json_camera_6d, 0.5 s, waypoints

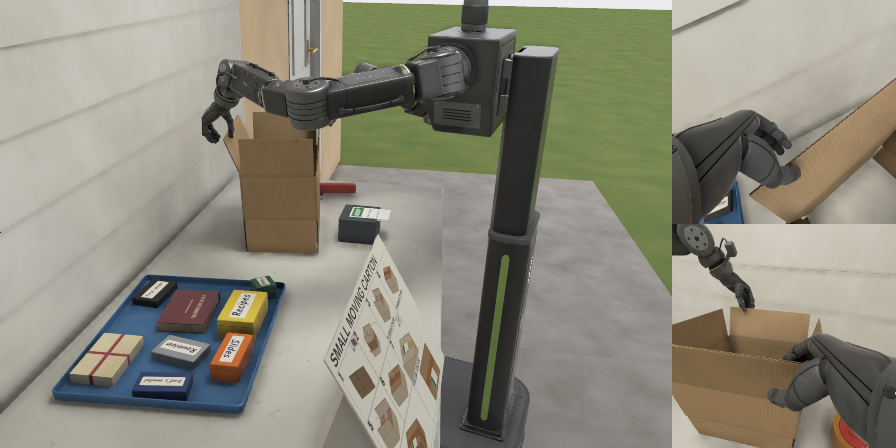R -33 -301 1770, -19 95 -24, -98 -18 10, 27, tips 13 22 104, 18 60 105, 3 62 104, -10 63 101, -21 65 90. L -303 -239 1614, 20 73 65, 97 -8 -21, 24, tips 12 -20 105, 17 -56 106, 3 -56 105, -10 -57 102, -23 -59 92. Base. Camera 746, 1 -92 -40
{"right": {"position": [-0.033, -0.301, 1.770], "rotation": [-0.053, -0.255, -0.965, -0.979, -0.175, 0.100], "gripper": 0.027, "thumb": [0.013, 0.022, 0.104], "index": [0.018, 0.060, 0.105], "middle": [0.003, 0.062, 0.104], "ring": [-0.010, 0.063, 0.101], "little": [-0.021, 0.065, 0.090]}, "left": {"position": [-0.303, -0.239, 1.614], "rotation": [0.098, -0.678, 0.728, 0.974, -0.085, -0.210], "gripper": 0.024, "thumb": [0.012, -0.020, 0.105], "index": [0.017, -0.056, 0.106], "middle": [0.003, -0.056, 0.105], "ring": [-0.010, -0.057, 0.102], "little": [-0.023, -0.059, 0.092]}, "base": [0.000, 0.000, 0.000]}

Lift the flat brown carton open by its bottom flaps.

{"right": {"position": [-0.033, -0.301, 1.770], "rotation": [-0.051, -0.256, -0.965, -0.980, -0.174, 0.098], "gripper": 0.021, "thumb": [0.013, 0.022, 0.104], "index": [0.018, 0.054, 0.105], "middle": [0.002, 0.056, 0.104], "ring": [-0.010, 0.057, 0.101], "little": [-0.019, 0.065, 0.090]}, "left": {"position": [-0.303, -0.238, 1.614], "rotation": [0.102, -0.680, 0.726, 0.975, -0.078, -0.210], "gripper": 0.021, "thumb": [0.012, -0.023, 0.105], "index": [0.017, -0.056, 0.105], "middle": [0.003, -0.057, 0.105], "ring": [-0.010, -0.057, 0.102], "little": [-0.024, -0.059, 0.092]}, "base": [0.000, 0.000, 0.000]}
